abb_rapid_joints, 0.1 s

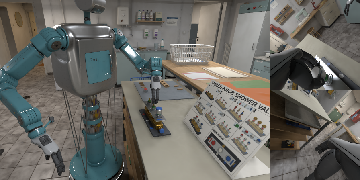R joints -28 48 9 102 45 -36 4, 331 -461 798, 0 0 -100, 100 0 0, 96, tips 15 -12 123, 21 106 124, 4 106 125. L joints 40 22 -39 99 45 -76 -7, 494 76 948, 0 0 -100, -64 77 0, 30, tips 16 -24 124, 25 -68 126, 7 -69 125. Torso joints 378. Base. Camera 915 -680 1337, -56 75 -36, 80 60 1
T_ROB_R: MoveAbsJ [-27.7,47.7,9.3,101.9,44.7,-35.8,4.5], vmax, fine, tool0;
T_ROB_R: g_MoveTo 96.0;
T_ROB_R: Set_thumb [15.0,-12.0,123.1];
T_ROB_R: Set_index [21.2,105.6,124.3];
T_ROB_R: Set_middle [4.0,106.3,125.3];
T_ROB_L: MoveAbsJ [39.9,21.5,-38.9,98.9,44.5,-75.6,-6.5], vmax, fine, tool0;
T_ROB_L: g_MoveTo 30.1;
T_ROB_L: Set_thumb [16.0,-23.8,124.3];
T_ROB_L: Set_index [24.5,-68.4,125.6];
T_ROB_L: Set_middle [6.5,-69.4,125.1];
Set_torso [378.5];
Set_base [0.0,0.0,0.0];

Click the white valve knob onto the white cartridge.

T_ROB_L: MoveAbsJ [39.5,21.5,-39.1,98.3,44.3,-74.7,-7.0], vmax, fine, tool0;
T_ROB_L: g_MoveTo 15.1;
T_ROB_L: Set_thumb [17.4,-41.4,120.0];
T_ROB_L: Set_index [23.0,-58.8,123.3];
T_ROB_L: Set_middle [6.3,-60.9,122.2];
Set_base [-0.1,0.0,0.0];
